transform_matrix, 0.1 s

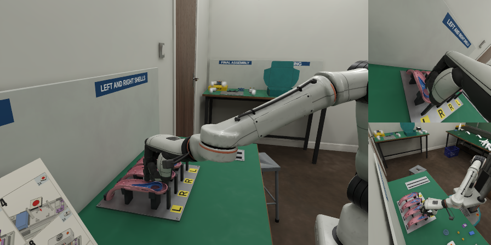R 688 266 113, 43 -7 -90, 82 -39 43, 0, tips 33 65 116, 24 69 177, 9 62 106, -14 57 95, -32 54 90. Base. Camera 320 791 476, 41 -86 -29, -90 -43 1
matrix: 0.382 0.816 0.433 0.688 0.918 -0.391 -0.074 0.266 0.109 0.425 -0.898 0.113; gripper: 0.000; thumb: 0.033 0.065 0.116; index: 0.024 0.069 0.177; middle: 0.009 0.062 0.106; ring: -0.014 0.057 0.095; little: -0.032 0.054 0.090
base: 0.000 0.000 0.000

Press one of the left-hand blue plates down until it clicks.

matrix: 0.382 0.816 0.433 0.688 0.918 -0.390 -0.074 0.266 0.109 0.425 -0.898 0.110; thumb: 0.030 0.063 0.114; index: 0.024 0.067 0.177; ring: -0.014 0.057 0.094; little: -0.031 0.055 0.085
